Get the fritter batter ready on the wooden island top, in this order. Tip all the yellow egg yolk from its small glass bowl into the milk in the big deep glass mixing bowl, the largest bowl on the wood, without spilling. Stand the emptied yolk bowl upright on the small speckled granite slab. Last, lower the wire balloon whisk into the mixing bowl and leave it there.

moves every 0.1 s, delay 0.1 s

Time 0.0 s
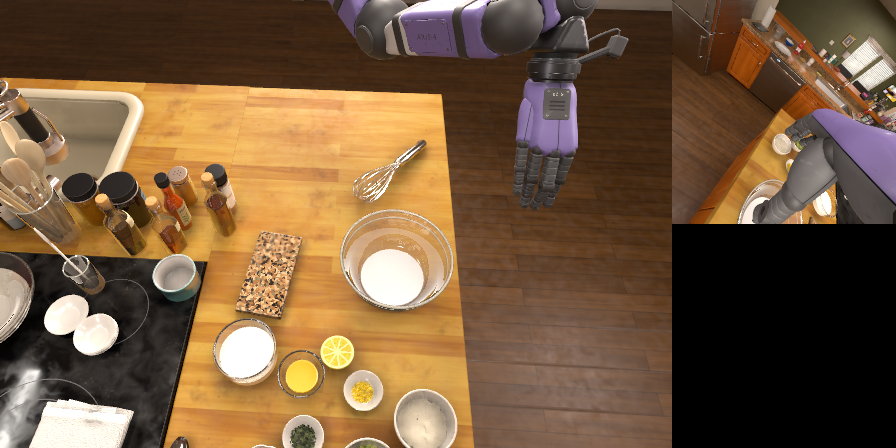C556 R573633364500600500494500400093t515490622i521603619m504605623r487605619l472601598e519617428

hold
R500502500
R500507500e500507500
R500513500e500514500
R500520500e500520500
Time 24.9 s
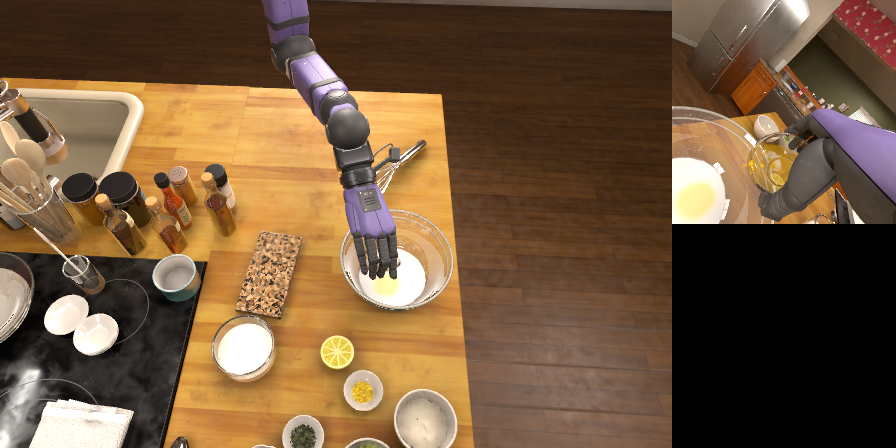C556 R515686358502594467530468410077t515503622i522601620m504587623r488589620l472590604e474664475

R465494507503515489500
R467497507503516489500
R469500507503516489500
R470501506503515489500
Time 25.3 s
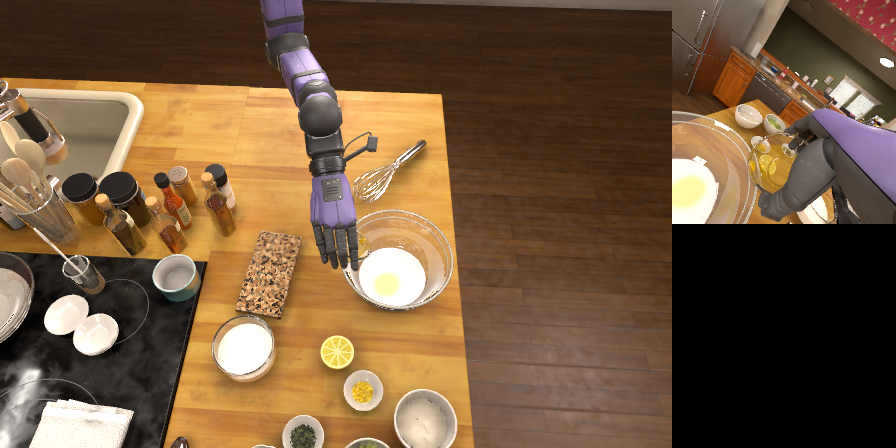C556 R501682361512595470505470405077t515503622i522601620m504587623r488589620l472590604e471665480

R471504506503515489500
R471506506503515489500t501515500i499494501
R472509506503516489500
R472510506503516489500
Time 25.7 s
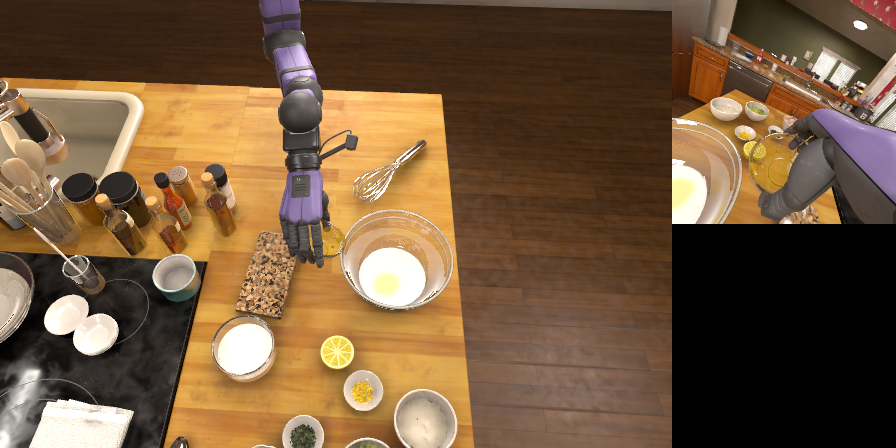C556 R489684364521593471479475405076t515503622i522601620m504588623r488589620l472590604e469665485

R473513507503515489500
R473515506503515489500
R473519506504515489500
R473522506504515489500
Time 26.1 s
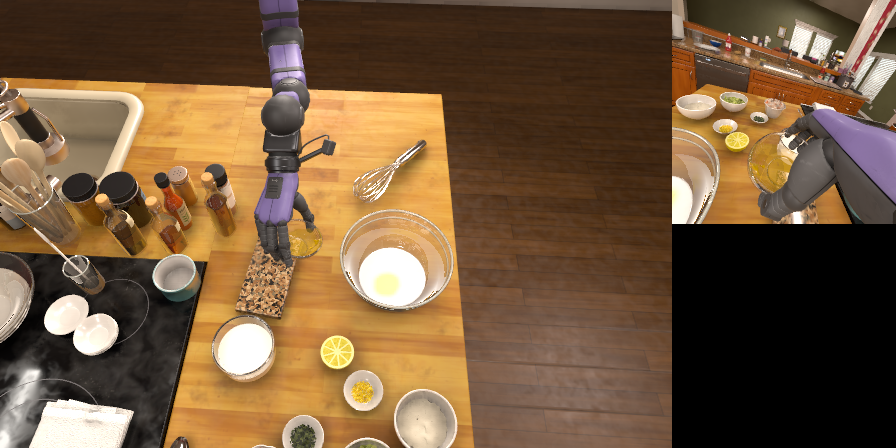C556 R478689367529591469456484412076t515503622i521600620m504587623r488589620l472590604e467665489

R474527506503516489500
R475532506503515489500
R478537506502510492500
R481537504501506496500
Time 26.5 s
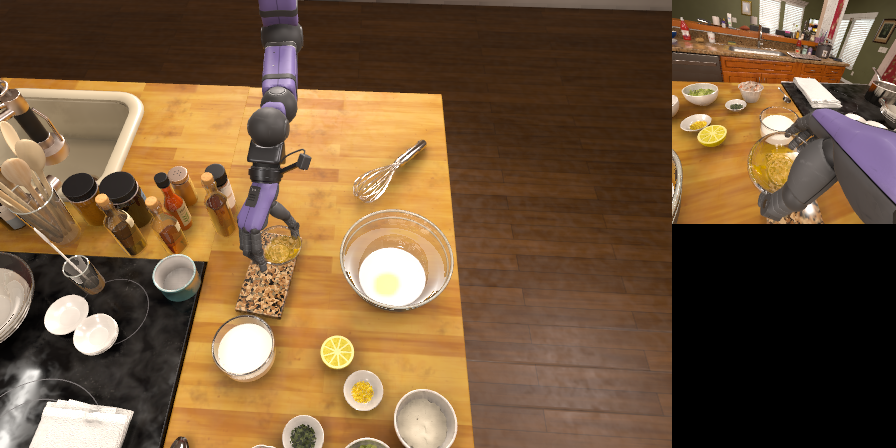C556 R468700369536587466436497423076t515503622i521600620m504587623r488589620l472590604e467665492

R487534503
R492528501
R495522501
R498516501
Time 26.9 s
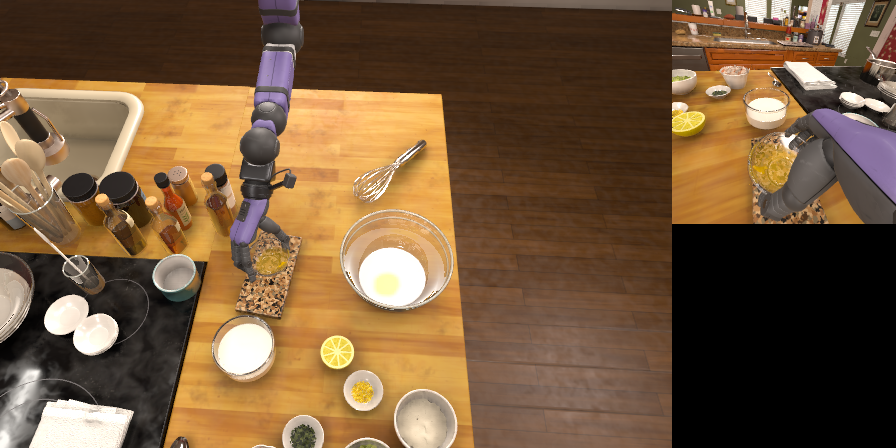C556 R462714371538586465432500427076t515503622i521600620m504588623r488589620l472590604e467665493

R499514500
R499513500
R499508500
hold
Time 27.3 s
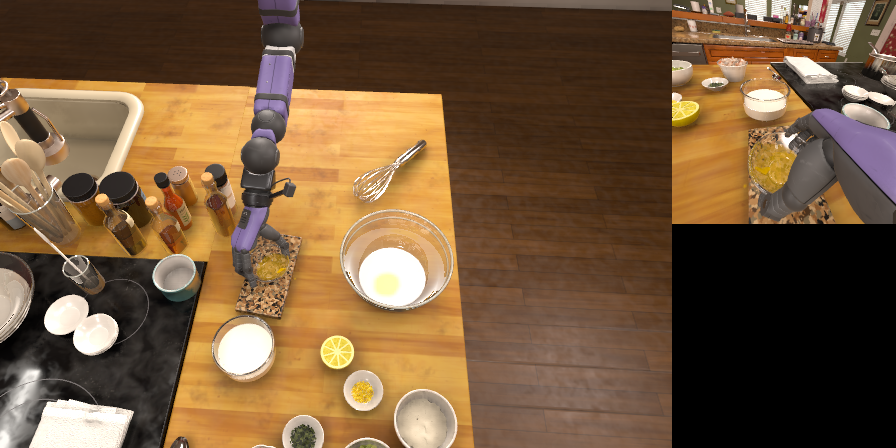C556 R461720371538586465432500427076t515503622i521600620m504588623r488589620l472590604e467665493

hold
hold
hold
hold
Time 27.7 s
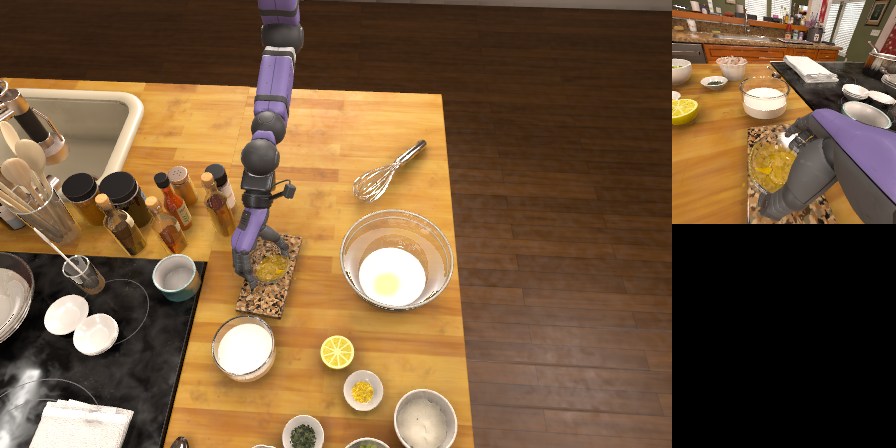C556 R461721371538586465432500427076t515503622i521600620m504588623r488589620l472590604e467665493

hold
Rt499515500i500496502
Rt499511500i500497501m501494500
Rt500504500i500498500m500498500
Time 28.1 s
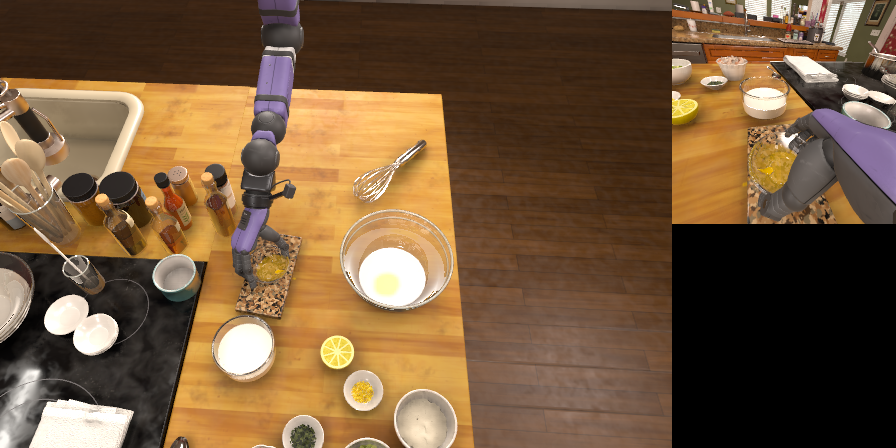C556 R461721371538586465432500427076t515503622i521600620m504588623r488589620l472590604e467665493

Rt501499500i500499500m500501500r500501500l500501500
Rt501498500i500501500m500502500r500503500l500502499
Rt500497500i500502499m500503500r500504500l500503499
Rt500496500i500503499m500504500r500505500l500504498
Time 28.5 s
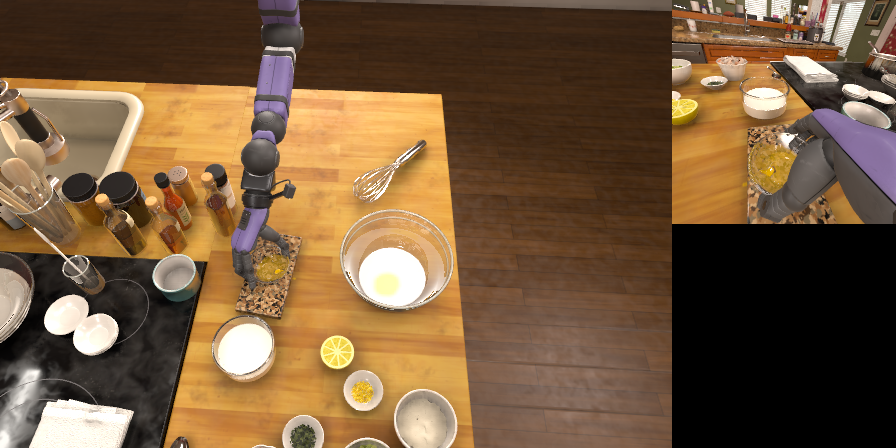C556 R461721371538586465432500427080t515500622i521602619m504590623r488591620l472591604e467665493

Rt500488500i500508497m500513500r500512500l500507497
Rt500490500i500505498m500514500r500511500l500507496
Rt500494500i500501500r500508500l500507496
Ri500496502r500504500
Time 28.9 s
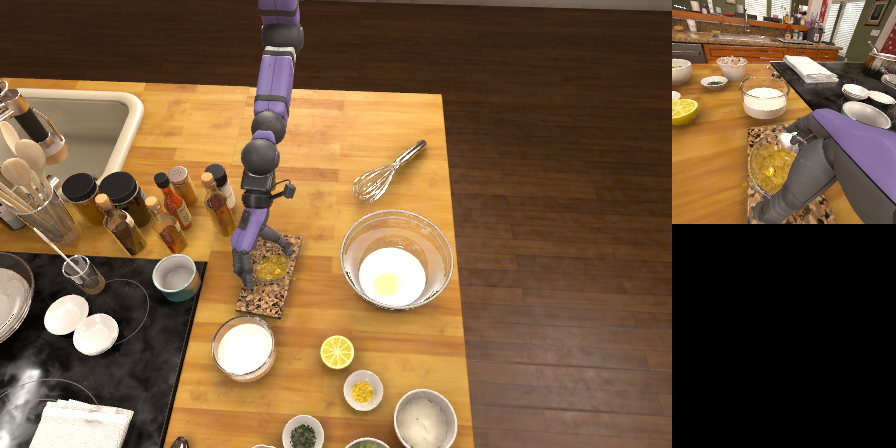C556 R461721371538586465432500427093t515491622i521609617m504601623r488602620l472597601e467665493

R500498500
R500488500i500497501
R499477501
R497468503
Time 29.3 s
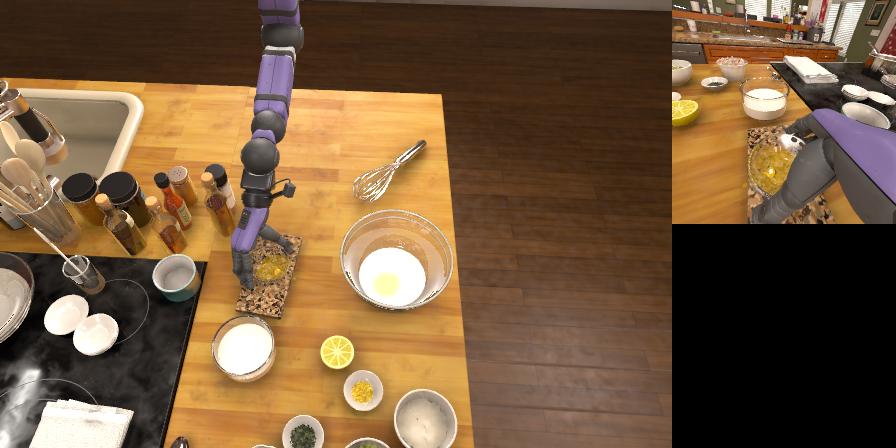C556 R461719371538586465432500427093t515489622i521605619m504605623r487606620l472601598e467665493

R495465505
R494468506
R494475505
R496486503
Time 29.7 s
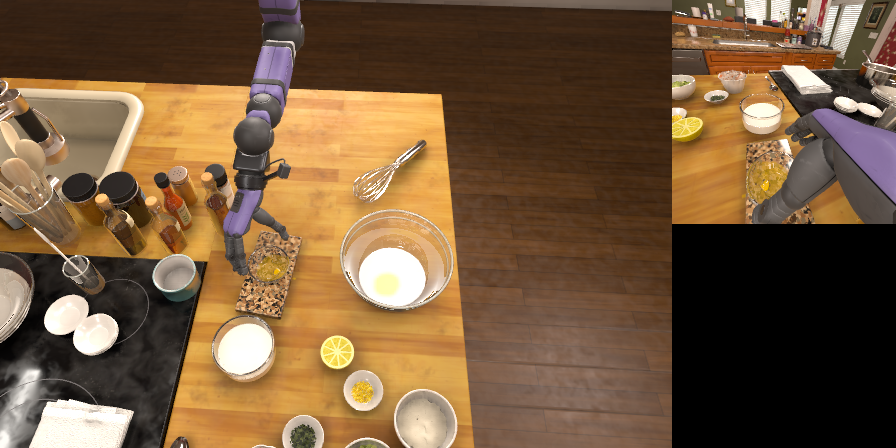C556 R459706372538586465432500427093t515490622i521604619m504605623r488606620l472601598e467665495

hold
hold
hold
hold
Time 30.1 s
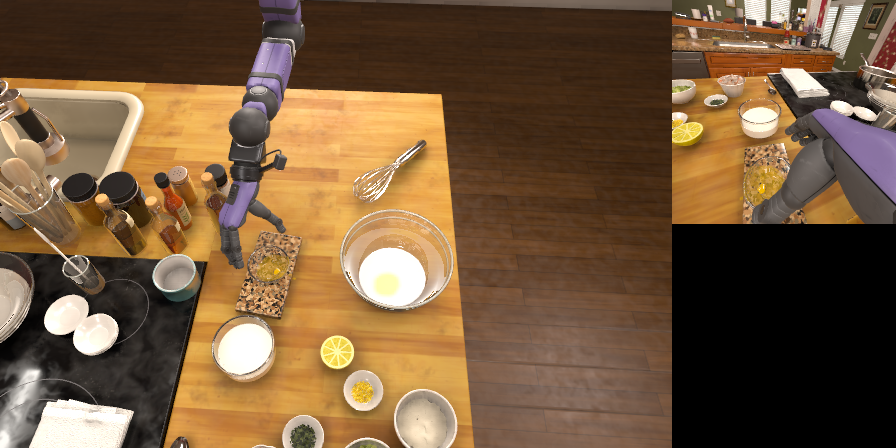C556 R458702373538586465432500427093t515490622i521604619m504605623r488606620l472601598e468665496

Ri501500500m501500500r500497501l500499501
Rm502500500r500466502l501484506
Ri502500501m502500500r501443488l504457504
Rm502500500r503436466l508440484
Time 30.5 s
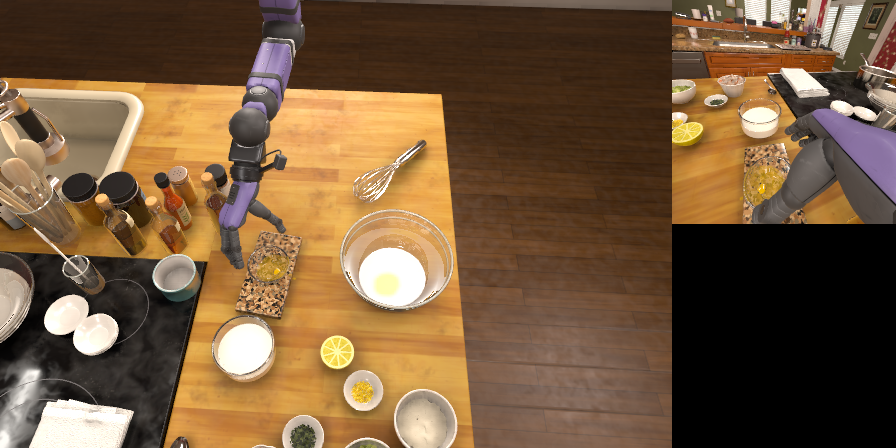C556 R458702373538586465432500427093t515490622i522604619m504605623r487597622l472598600e468665496

Rr504458458l508451470
Rr502483473l506473471
Rr501496486l503492485
Rl502499497
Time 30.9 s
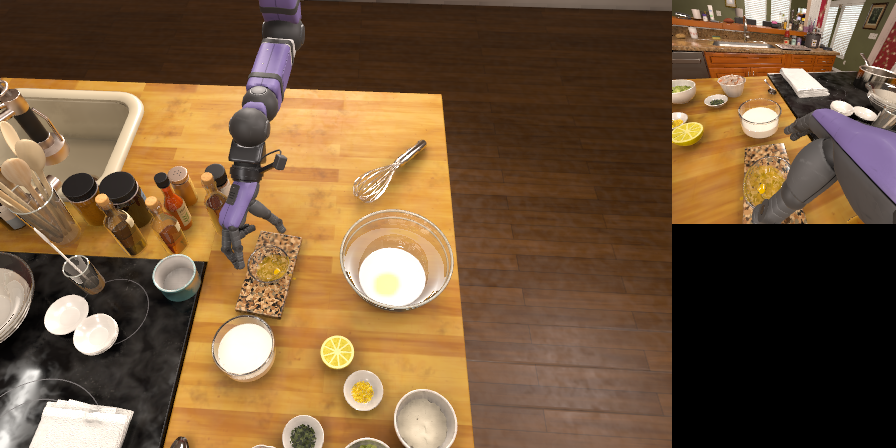C556 R458702373538586465432500427093t515490622i523604619m506605623r491532584l480535579e468665496

R505498503499498501500t500509500i500493503m500492500r500499496l502499496
R514494507498495502500t500512500i500489503m500488500r500499497
R526493513498491503500i500489503m500489500l501499497
R535493518498488504500t500510500i500490502m500489500
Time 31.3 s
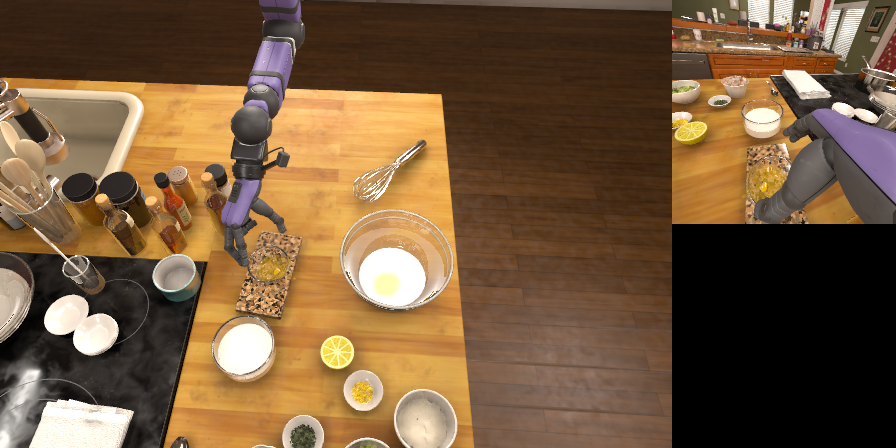C556 R461701374538586465434498425086t515497623i524598621m506598623r491532579l481533572e468665498

R541495524498486505500t500511500i500490501m500489500
R545496528498483505500t500510500i500487501m500488500
R547497531499482505500t500508500i500489500m500489500
R547498532499481505500t500506500i500496500m500495500
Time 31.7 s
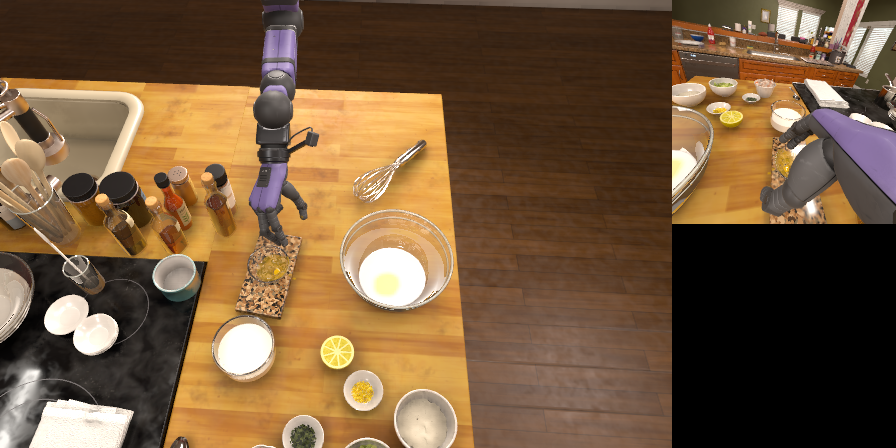C556 R477699384538588470450492414060t515509622i523584623m506584623r491531578l481532571e466664507

R545499533498481505500t500505500i500499500m500496500
R543499533498481505500t500499500i500498500
R541500534498481505500t500501499i500494500m500495499r500500498l501500498
R540500534498481505500t500502500i500498500m500499500r500500499l501500500
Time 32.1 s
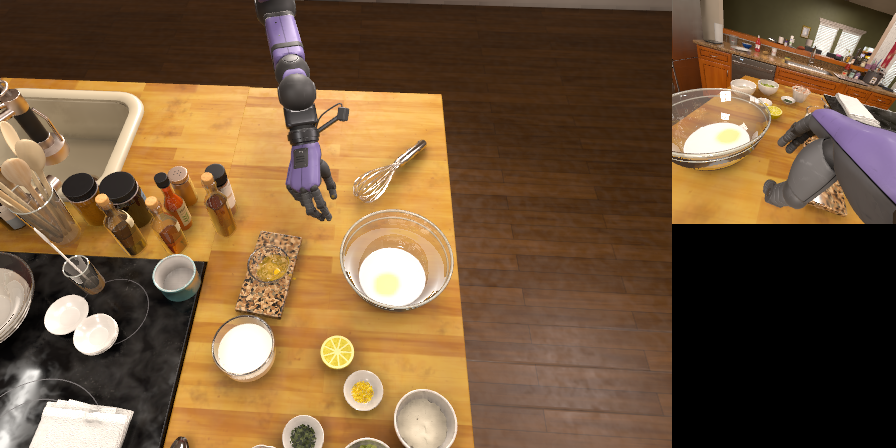C556 R495698397538590479476487404048t515515623i523579623m506578623r491531578l481532571e461662517

R538501534498480505500t500505499i500498500m500498499l501500500
R536501534498480504500t500502500i500502500m500502500
R534501534498481504500
R533501535498481504500
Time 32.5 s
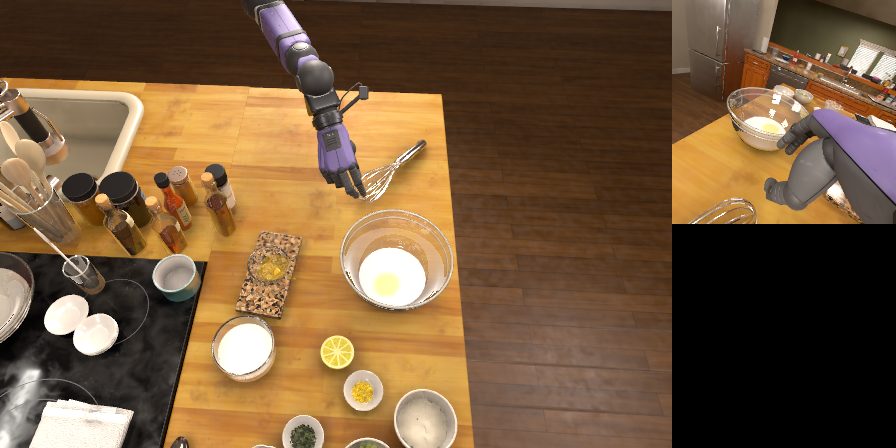C556 R511699412536592486504483401042t515518622i523575623m506575622r491531578l481532570e453659521

R532502535497481504500
R530503536497481503500
R529504536497481503500
R528504536498481503500
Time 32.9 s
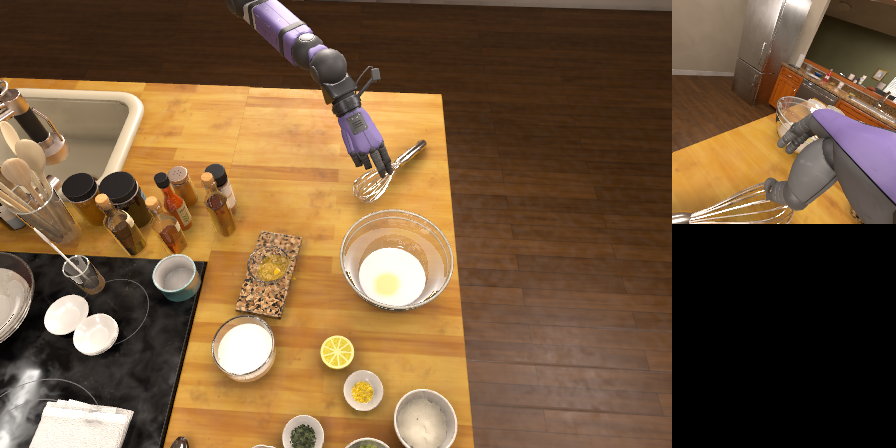C556 R524699426533594492531481407044t515518622i524577623m506577623r491531578l481532570e443658520

R526505537497480504500
R524506537497481503500
R521508535498482503500
R518510531498484503500
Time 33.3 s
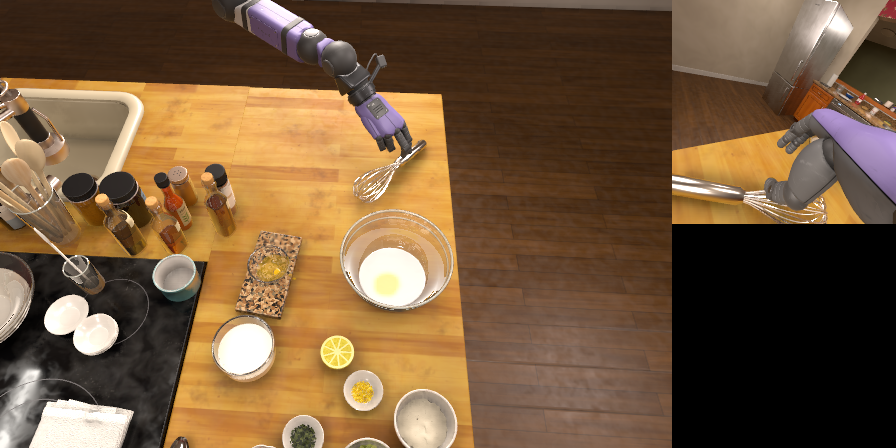C556 R535702441530595496556479420044t515518622i524577623m506577623r491531578l481532570e436657516

R513511525498487503500
R509513518499490503500
R505512511500494502500
hold
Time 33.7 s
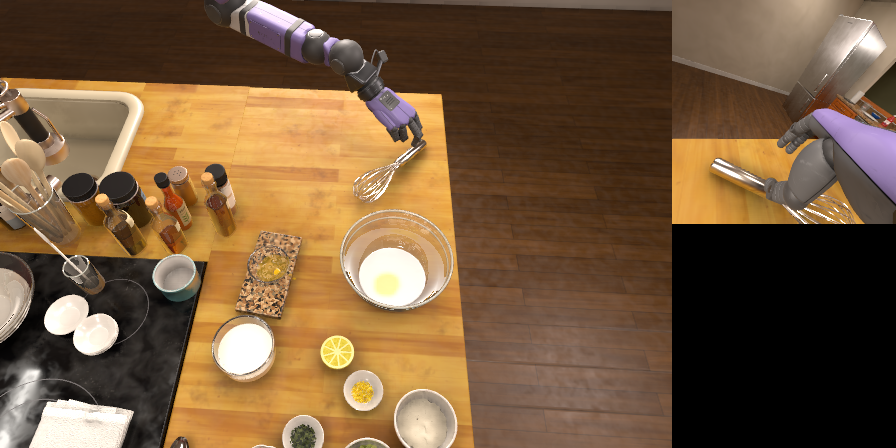C556 R540706452526597499571480433044t515518622i524577623m506577623r491531578l481532570e434657511

hold
hold
R503510502
R507521504
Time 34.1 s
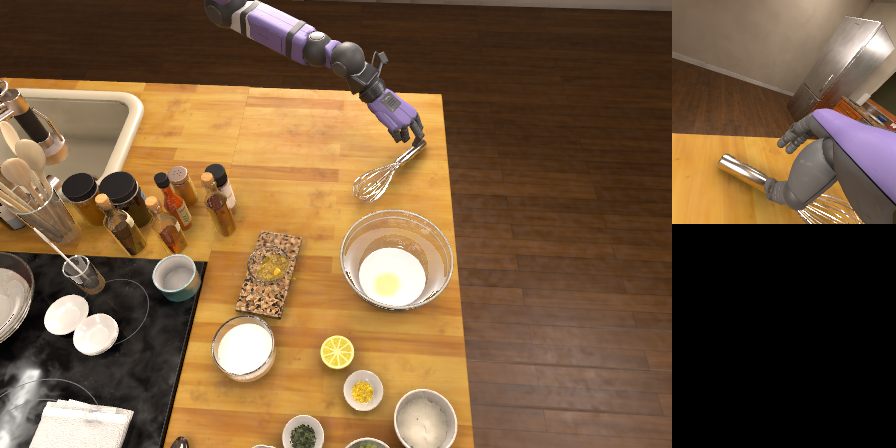C556 R541708453525597500573481434044t515518622i524577623m506577623r491531578l481532570e434657511

R509527504
R509528503
R506525503
R505520502
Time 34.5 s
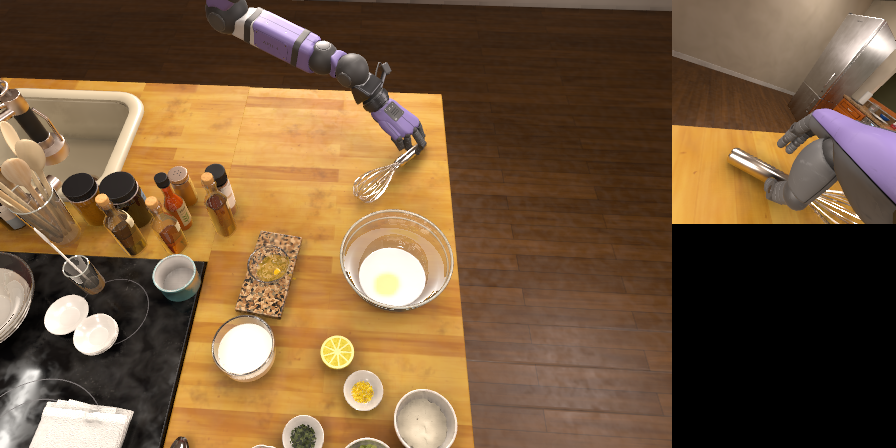C556 R544718455525597500573481434044t515518622i524577623m506577623r491531578l481532570e435658506

R503516501
R503515500
R502509500
R501503500
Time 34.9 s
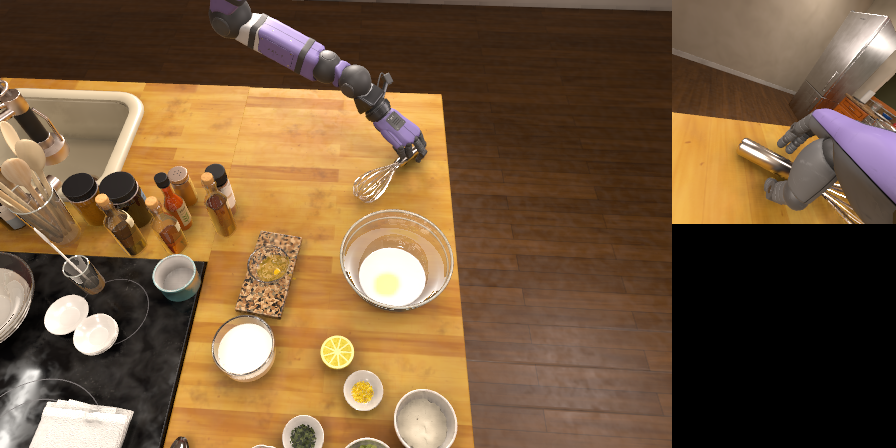C556 R545725455525597500573481434044t515518622i524577623m506577623r491531578l481532570e437660504

hold
hold
Rt500505500i500494500m500495500
hold
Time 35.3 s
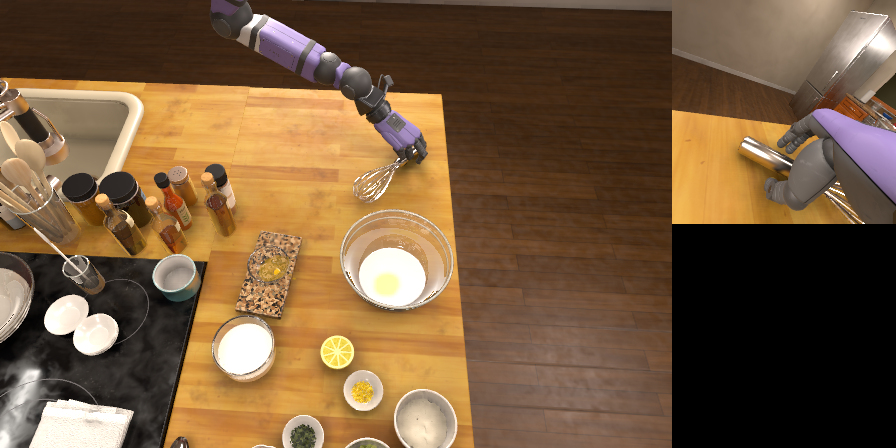C556 R546726455525597500573481434044t515518622i524577623m506577623r491531578l481532570e437660504

Ri500493500m500495500
Rt500504500i500493500m500495500
Rt500504500i500493500m500495500
Rt500504500i500493499m500495500
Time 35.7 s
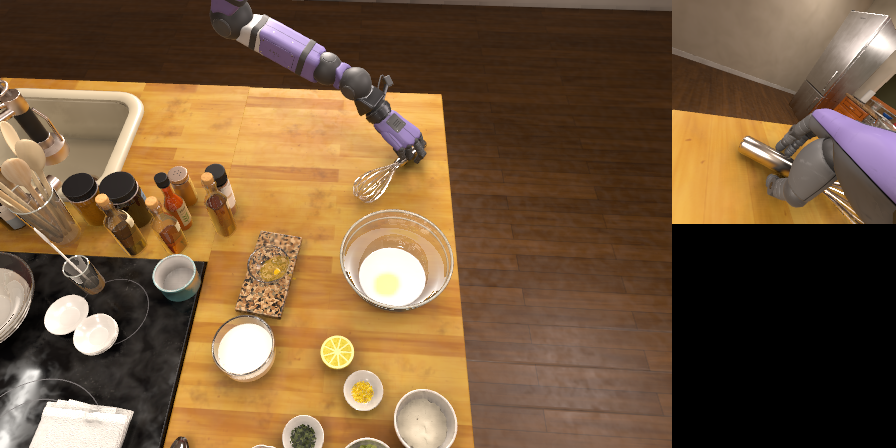C556 R546726455525597500573481434032t515523622i524569623m506571623r491531578l481532570e437660504

Rt500504500i500493499m500495500
Rt499504500m500495500
Rt499500500i500501500m500495500
Rm500495500
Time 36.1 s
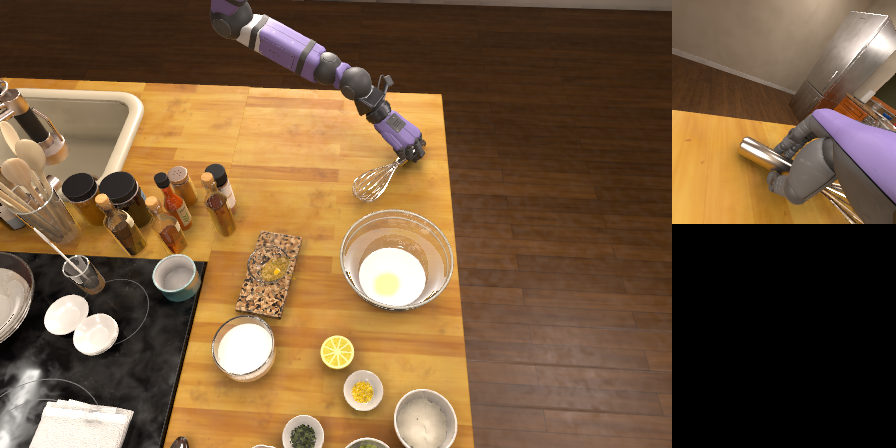C556 R546726455525597500573481434022t515526622i524562623m506565623r491531578l481532570e437660504

Rm500495500
Rm500495500
Rt501509498i500498500m500499499l501500500
Rt502516496i499495499m500497498r500499496l501500497
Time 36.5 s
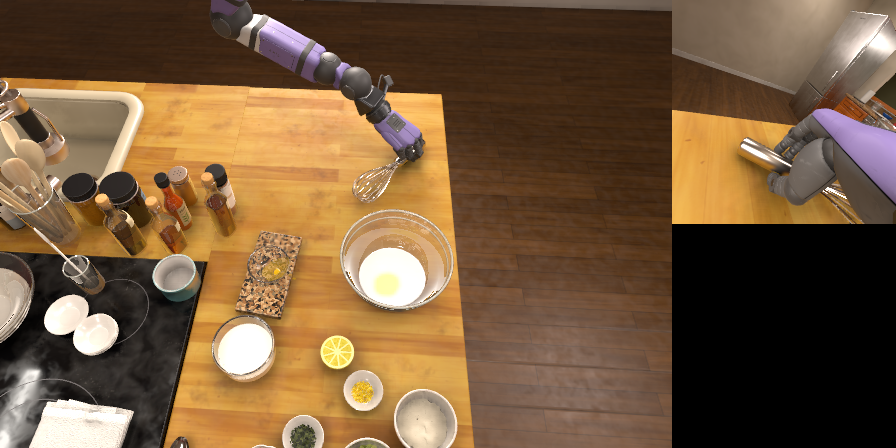C556 R546726455525597500573481434022t515525622i524564623m506560623r491531578l481532570e437660504

Rt502520493i499492498m499494496l502499496
Rt501516495m499491496r500499496
Rt501516495i499490498m499490496r500499496l502500496
Rr500499496l502500496
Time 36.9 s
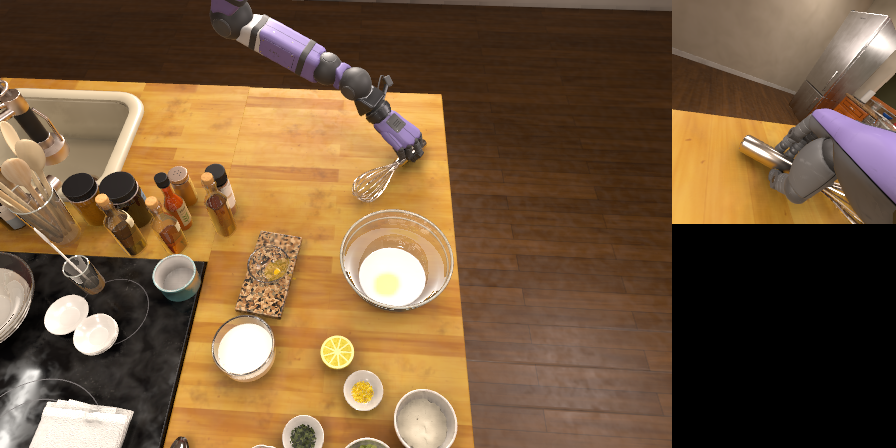C556 R546726455525597500573481434017t515529621i524563623m506561623r491530575l482531567e437660504

Rr500499496l501500496
Rm500491496r500499496l501499496
hold
R501495500i499493498r500499496l501500497
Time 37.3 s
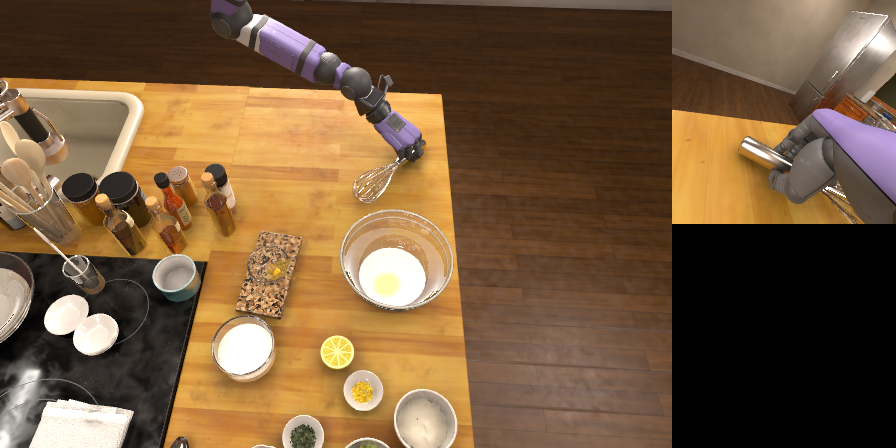C556 R546726455525597500573481434017t515528622i524562623m506560623r492529570l483531562e437660504

R501485499
R502474497r500500496l500500498
R505466494
R509461490501501500500
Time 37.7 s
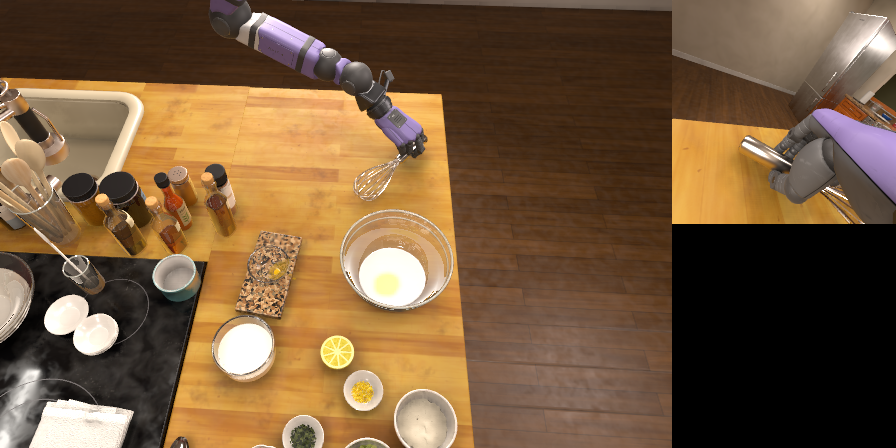C556 R546721455525597500573481434017t515528622i524562623m506560623r492528567l483530558e437659504

R514458484502502499500r500500497l501501499
R517458476503503498500
R518460469503505498500
R518464464504506498500
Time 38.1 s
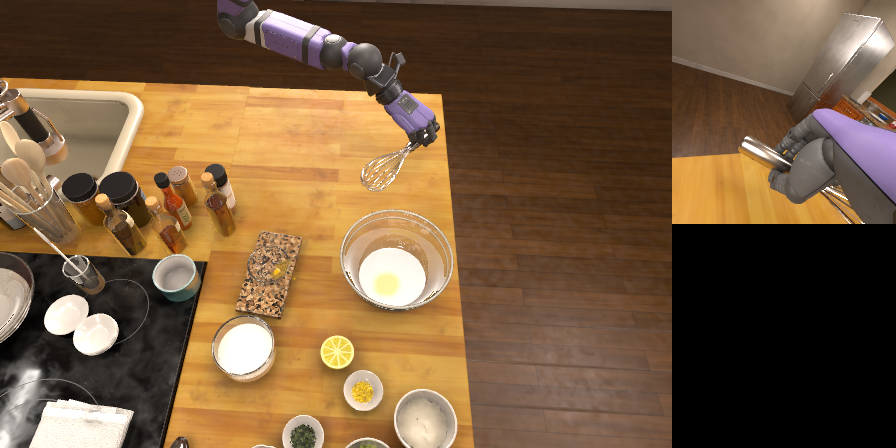C556 R551704449527596502571481432017t515528622i524562623m506560623r492528565l483531556e443661505

R518468461505506497500
R516472457505506496500
R514475455506507496500
R511478452506507497500
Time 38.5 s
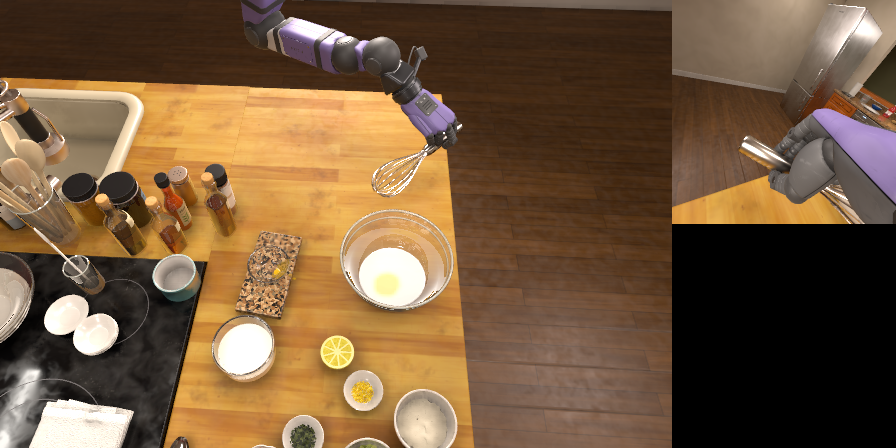C556 R559690433531595505564483425017t515528622i524562623m506560623r492528564l483531556e459665499

R508481450506507497500
R505484449505507496500
R502487448505507496500
R500490448505506497500
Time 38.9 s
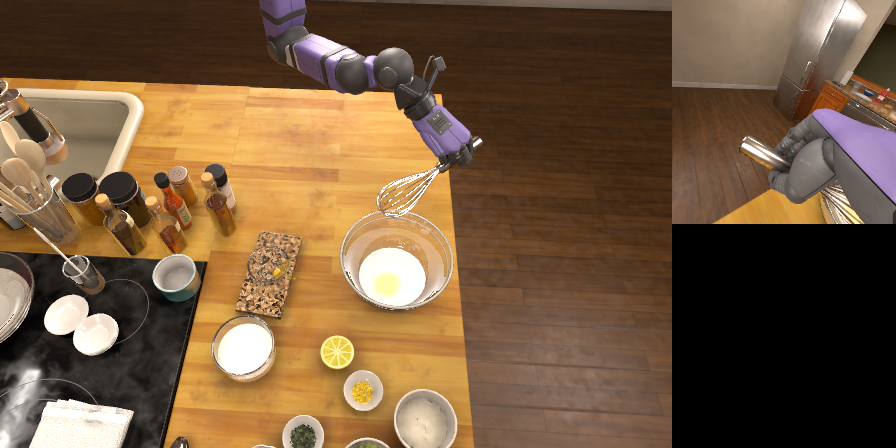C556 R562682413537592509555486418017t515528622i524562623m506560623r492528564l483531556e473665484

R497494448505506497500
R495499453505505497500
R493504460503504498500
R494508469502503499500
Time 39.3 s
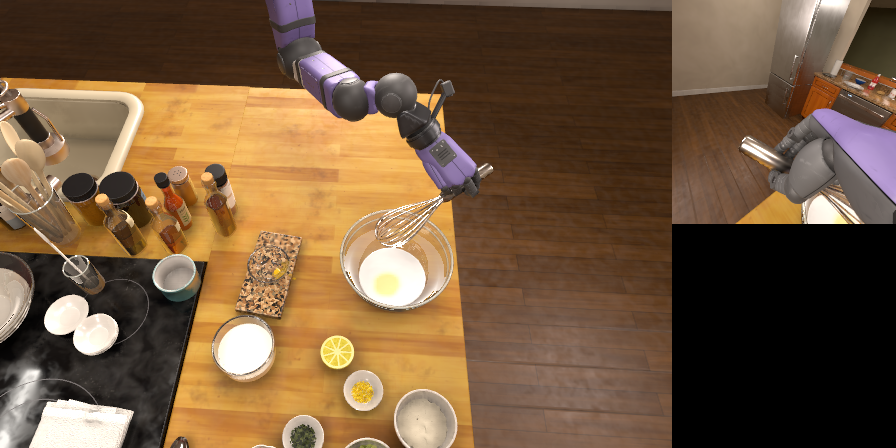C556 R562680392542590513547490412017t515528622i524562623m506560623r492528564l483531556e479661467

R495513481502503499500
R497511490
R498507497
hold
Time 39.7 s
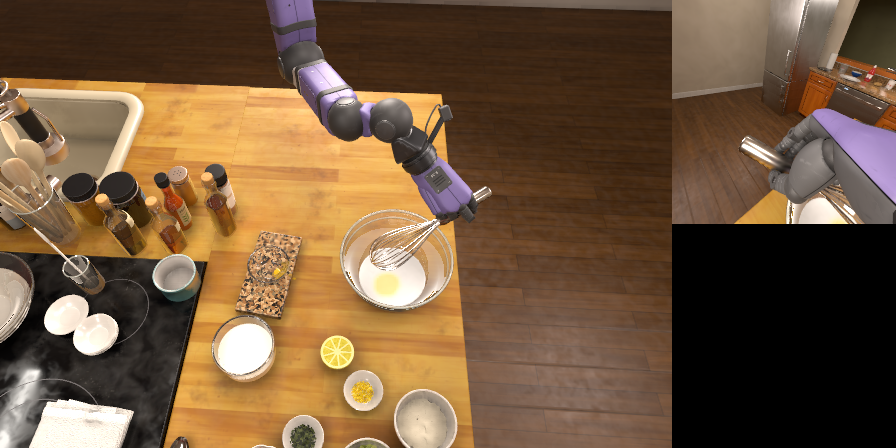C556 R559684383544589514544492410017t515528622i524562623m506560623r492528564l483531556e480660462

hold
hold
R496505498501500497500
R491511496503500493500
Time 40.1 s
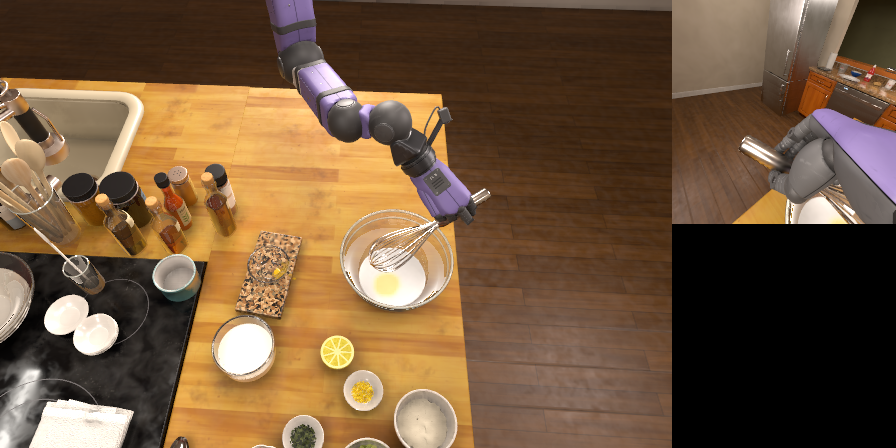C556 R559685382544589514544492410017t515528622i524562623m506560623r492528564l483531556e479660463

R487516495505501491500
R488516495506501489500
R490516496506500489500
R491515496505500490500
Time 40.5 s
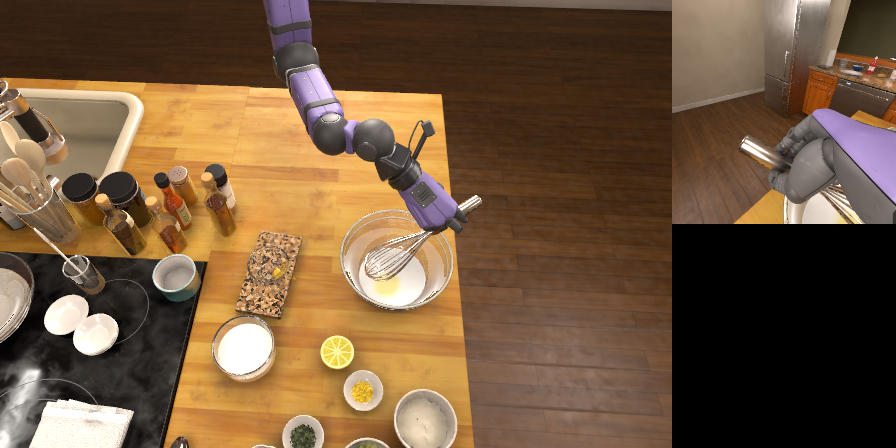C556 R556690381555582518542492410017t515528622i524562623m506560623r492528564l483531556e476660463

R494513497504500492500
R495512498503501494500
R496511498502501496500
R497511499
